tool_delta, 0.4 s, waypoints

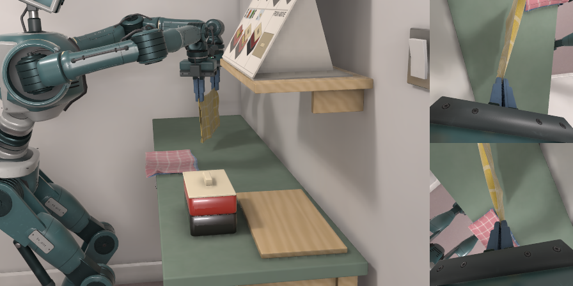R -56 299 1799, 1 100 8, 97 0 -22, 2. L -6 297 2015, -1 100 -6, -97 0 23, 2. Base. Camera 1281, -1 24 97, 100 2 0

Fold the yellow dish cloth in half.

R502500500500500500498 L498500501500500500498 B496494491
